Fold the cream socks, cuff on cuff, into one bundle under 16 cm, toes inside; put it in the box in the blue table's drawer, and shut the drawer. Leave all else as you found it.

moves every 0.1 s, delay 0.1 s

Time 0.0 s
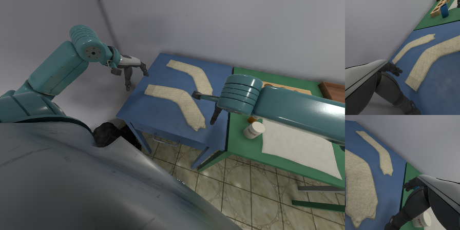C557 R545593315500600500557500582096t515488623i521606624m504606625e594543257 L460589354500600500443500418096t515512623i521394624m504394625e389569299

hold
B503504503
B511514512
B520527522
B527537530
B529540532
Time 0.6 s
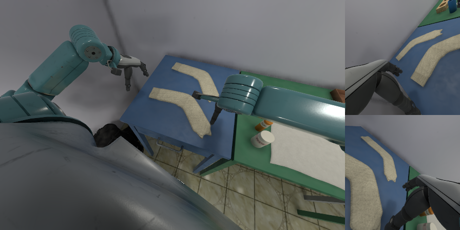C557 R545593315500600500557500582096t515488623i521606624m504606625e594543257 L460589354500600500443500418096t515512623i521394624m504394625e389569299

B526535529
B519525521
B509512510
hold
hold
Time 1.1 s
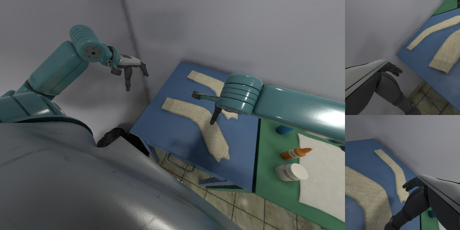C558 R545593315500600500557500582096t515488623i521606624m504606625e594543257 L460589354500600500443500418096t515512623i521394624m504394625e389569299

hold
hold
hold
hold
R503501502500498500500t500504501i500496501m500496500 L507502505t500496501i500504501m500504500
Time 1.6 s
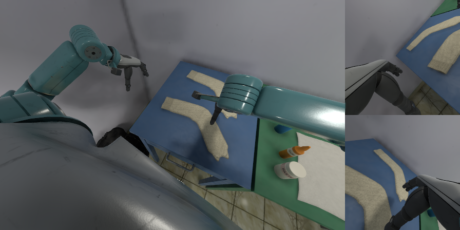C557 R545593315500600500557500582096t515488623i521606624m504606625e594543257 L460589354500600500443500418096t515512623i521394624m504394625e389569299

R506503505500496500500t500510501i500490501m500490500 L516504511t500490501i500510501m500510500
R510505508500494500500t500511501i500488501m500488500 L525506517t500489501i500512501m500512500
R512506510500493500500t500512500i500488500m500488500 L531507520t500488500i500512500m500512500
R513507511500492500500t500512500i500489500m500488500 L530508521500499499500t500488500i500511500m500512500e517481532
R513507511500491500500t500512500i500489500m500488500 L528508521t500488500i500511500m500512500e527510525
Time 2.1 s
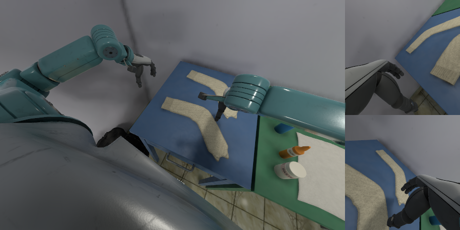C557 R549595319500600500549500587075t515501624i521591626m504593625e597543255 L471592361499600500443499418075t515499624i521409626m504407625e391559310

R513507511500490500500t500513500i500489500m500488500 L530508521500499499500t500487500i500511500m500512500
R515508513501489500500t500512500i500489500m500488500 L535508524t500488500i500511500m500512500
R517509514501488500500t500511500i500489500m500489500 L540509526t500489500i500512500m500512500
R519510515500488500500t500502500i500498500m500499500 L542510527501499500500t500491500i500510500m500511500
R519510515500488501500t501511498i500492498m500496499 L542510528t500493500i500506500m500505500
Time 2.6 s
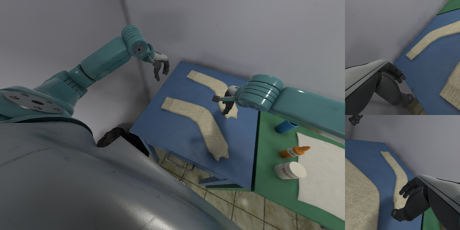C557 R557599325501600500531500595041t515519624i521574626m504575625e601544250 L489597374500600499444499417040t515481624i521426626m504426625e410570322

R519509516500488501500t500501500i500498500m500497500 L541510528t500497500i500503500m500503500
R518509516500487500500t500504500i500496500m500497500 L541511528t500501500
R517510515500487500500t500511498i500491499m500495499 L541511528t500497499i500504499m500503499
R517511515501488500500t500501500i500499500m500499500 L540511528501499500500t500498500i500501500m500501500
R516513513501489500500t500497500i500503500 L540510528t500497500i500502500m500501500
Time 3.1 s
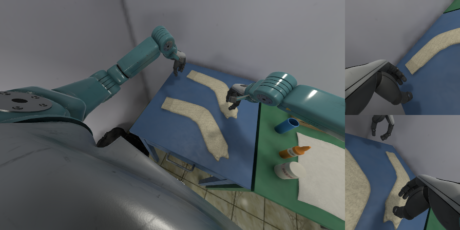C557 R567605333500600499509501600026t516527623i521567625m504571625e603545248 L511602388499600499445499417029t515476624i521432625m504431625e436575330

R513516510501491500500i500506501 L539512528501499499500t500500501i500498500m500499500
R508519506500494500500 L535517525i500499500
R504520503 L529523520501499499500
R501517501 L516525512
R500513501 L505523505t500500499
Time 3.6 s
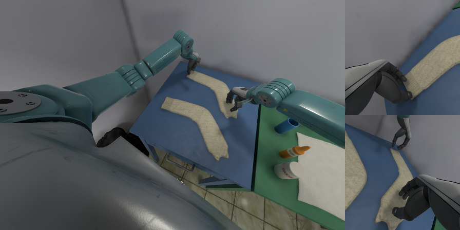C557 R571614337500600500497500600035t515522624i521572625m504571625e602549248 L529610400499600500446499416029t515476625i521431625m504431625e460571332

R499510500 L499520501
R499509500 L499516500
R500506500 L500509500
Rm500501500
Rt500500501
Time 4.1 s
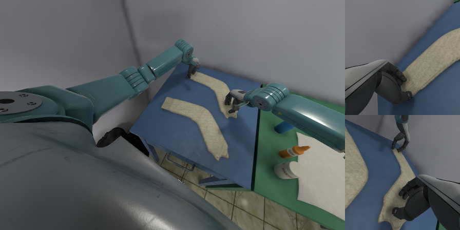C557 R571617338500600501498499600035t515521624i521571625m504571625e601552249 L530617401500600501446501416029t515475624i521432625m504431625e463573331

Lt500498500i500501500
Rm500502501 L499505500t500494499i500503499m500501500
R501504500t500505500i500495500m500496501 L499504500t501491498i500506499m500502500
R501503502t500506500 L499503500t501489497i500507498m500503499
R501503503i500495500m500495500 L499502500t501491498i500506499m500503500
R500503504t500505500i500495500m500495500 Lt500494499i500505499m500503500
R500503504t500505500i500495500m500495500
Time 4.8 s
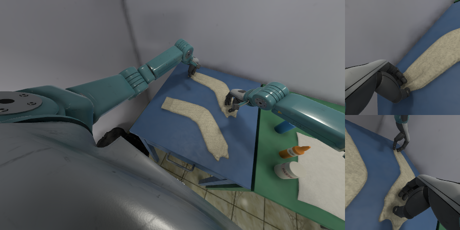C557 R571617338500600500498500600026t515526625i521567625m504567625e601552249 L530617401500600501446501416012t516464621i521439623m504435624e463573331

R500503504t500505500i500495500m500495500 Lt500497500i500503500m500503500
R500503503t500506500i500495500m500495500 Lt500497500i500503500
R500503503t500506500i500495500m500495500 Lt500497500i500503500m500503500
R501503504t500506500i500495500m500495500 Lt500497499i500503499
R501503504t500507500i500495500m500495500 Lt500496499i500504499m500503500
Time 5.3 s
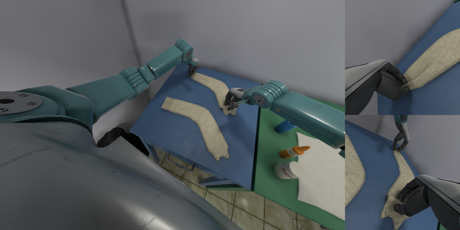C557 R571617340500600500498500600014t515531625i521560626m504560625e599552251 L530617401500600501446501416005t516460622i521443624m504438624e463573331

R500503503t500507499i500495500m500495500
R500503502t500507499i500495500m500495500
R500503502t501507499i500494500m500495500 Lt500496499i500504499m500502500
Ri500494499m500495500 L500501500
R500498500i500494499m500494500 L500496500
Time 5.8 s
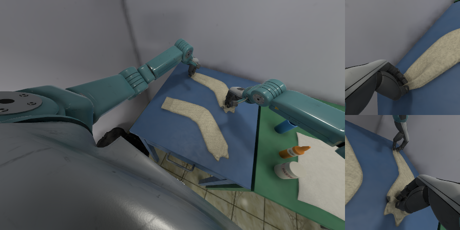C557 R571617342500600500498500600000t515538625i521552626m504553626e598552252 L529617401500600501446501416002t517459622i521444624m504441624e463573331

R500489499i500497499m500499499 L500487500i499505499m500502500
R501475500t501511497i499493498m500497498 L502474501t500495499
R503463502t501517494i499490496m500496497 L503463502
R504463503t502519494i499489496m500495498 L504463503
R504470503 L504471503t500494498i500506498m500502499
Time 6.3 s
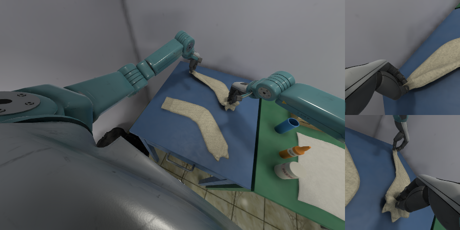C557 R572606342500600500498500600000t515539625i522551626m504549625e600545251 L530606401500600501446501416001t516459622i520444624m504443624e463568333

R503481502 L503482502
L501491501t500493498
R500498500
hold
R500500500 Lm500502500
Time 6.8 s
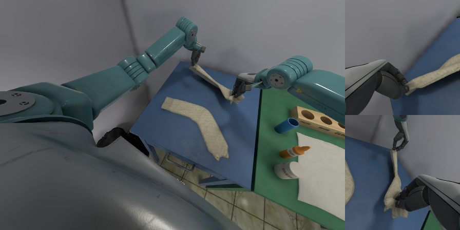C557 R573599343500600500498500600000t515539625i523550626m504549625e601542251 L531599402500600500446500416000t516459623i521444624m504444624e465565334

Rm501495498 Li500507498
hold
hold
R500501500 Lt500492497m500502499
hold
Li499507497
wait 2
R499493495500499500500 L497493494500499500500
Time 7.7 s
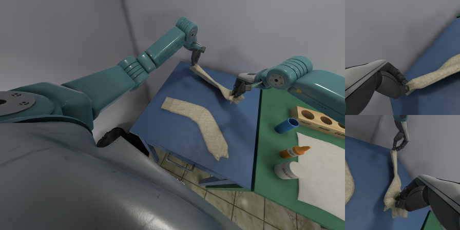C557 R573599343500600500498500600000t515539625i523550626m504549626e601543251 L531599402500600500446500416000t516459623i521445625m504445624e465565334

R497485489500498500500 L493485487500497500500
R494475483500496500500 L489475479500496500500e482502502
R493470478500495500500 L487470474499495500500e480500503
R491469473500494500500 L484470469499495500500
R489475468500493500500 L482475465499495500500
